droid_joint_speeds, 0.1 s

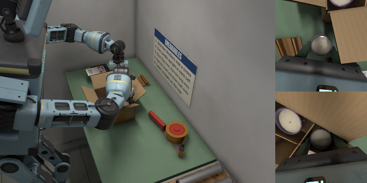R joints 82 -4 -86 70 -114 84 20, 450 99 875, 3 5 -100, 81 -58 0, 72. L joints 66 56 -65 94 -102 79 -65, 464 330 867, -1 -17 -99, -99 14 -1, 65. Torso joints 491. Base. Camera 306 -920 1794, 16 76 -63, 98 -21 1

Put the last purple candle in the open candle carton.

[0.05, 0.00, 0.03, 0.02, 0.04, 0.05, 0.00, 0.27, 0.03, 0.01, 0.01, -0.05, 0.03, 0.02, -0.06, 0.46, 0.000, 0.000, 0.000, 0.00]
